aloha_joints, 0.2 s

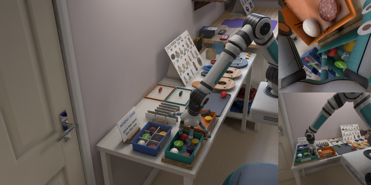R joints -53 29 108 -29 43 -11, 440 370 49, 30 -15 -94, 10 99 -13, 114, tips 0 -119 127, 112 -36 129, 29 41 147, -16 20 156, -112 -36 129. Torso joints 584. Base. Camera -2 1631 988, 43 -77 -47, -89 -46 -6
[-0.928, 0.510, 1.893, -0.508, 0.743, -0.185, 0.72, 0.000, -0.119, 0.127, 0.112, -0.036, 0.129, 0.029, 0.041, 0.147, -0.016, 0.020, 0.156, -0.112, -0.036, 0.129, 0.584, 0.000, 0.000, 0.000]

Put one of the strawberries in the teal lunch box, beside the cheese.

[-0.928, 0.510, 1.894, -0.508, 0.742, -0.184, 0.71, 0.000, -0.119, 0.127, 0.112, -0.036, 0.129, 0.031, 0.045, 0.146, -0.012, 0.022, 0.155, -0.112, -0.036, 0.130, 0.584, 0.000, 0.000, 0.000]
